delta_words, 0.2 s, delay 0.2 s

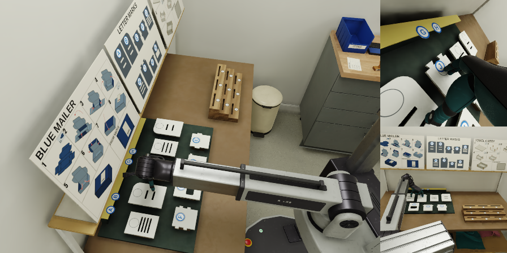R -126 1086 675, 12 99 -9, -2 9 100, 93, tips 15 -10 122, 24 103 119, 6 106 123, -9 31 78, -18 32 71. Base. Camera 1139, 2 75 67, 100 -3 0

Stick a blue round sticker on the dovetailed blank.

R right 9 up 14 away 2 tipnear 4 tipleft 24t500500500i500500500m500499500r500500500l501500500 B500500500
